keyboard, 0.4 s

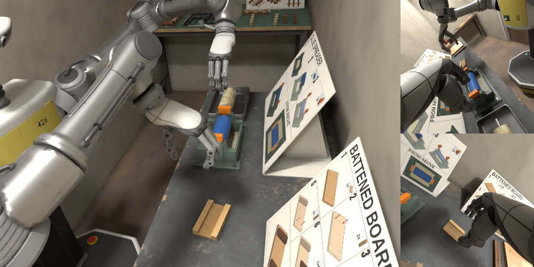R -57 428 529, 0 100 0, 97 0 -23, 61, tips 12 12 134, 25 89 136, 6 89 136, -11 90 131. L 21 441 901, 1 99 -11, 25 11 96, 54, tips 13 -15 134, 25 -85 136, 6 -86 135, -11 -83 131. Camera 611, -5 58 82, 100 9 0

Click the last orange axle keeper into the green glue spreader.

L> a3 r9 w13 z5 ring 0 -2 0
